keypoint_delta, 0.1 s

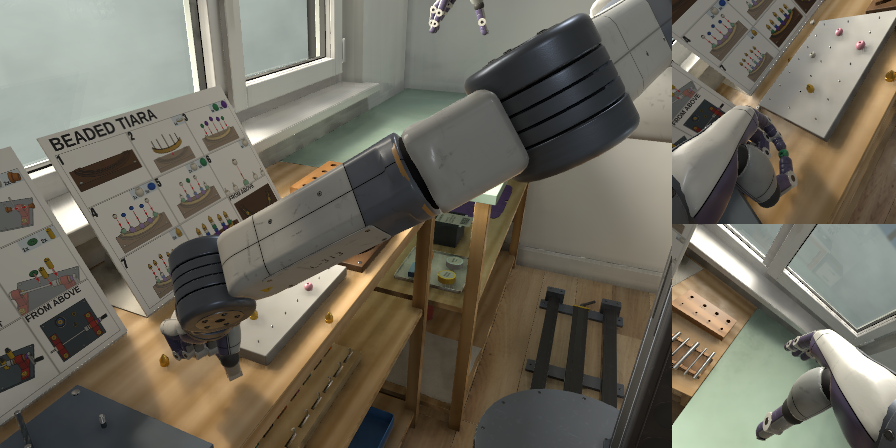R 279 119 1259, 0 100 0, -89 0 45, 96, tips 15 -12 123, 21 106 124, 4 106 125, -13 107 122, -28 104 102. L -144 449 509, 9 99 5, 55 0 -84, 2, tips 18 -34 106, 18 -57 107, 6 -45 62, -10 -43 56, -22 -42 51. Base. Camera 475, 0 44 90, 100 1 0

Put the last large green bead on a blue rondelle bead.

R500500500 L514484524498501504503501496t500496498i501504498m500500500r500500500l501501501 B500500500
